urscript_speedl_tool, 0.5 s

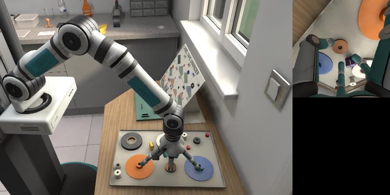R 85 772 575, -1 100 0, 11 0 99, 59, tips 0 -38 147, 113 -36 129, 22 30 147, -22 30 146, -113 -36 129. Base. Camera 820, -1 60 80, 100 2 0

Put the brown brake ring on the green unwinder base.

speedl(in_tool([-0.001, -0.002, 0.027, 0.00, 0.00, 0.00]), a=5)
rq_move(160)
set_thumb([0.000, 0.000, 0.000])
set_index([0.000, 0.000, 0.000])
set_middle([0.000, 0.000, 0.000])
set_ring([0.000, 0.000, 0.000])
set_little([0.000, 0.000, 0.000])
set_base([0.000, 0.000, 0.000])
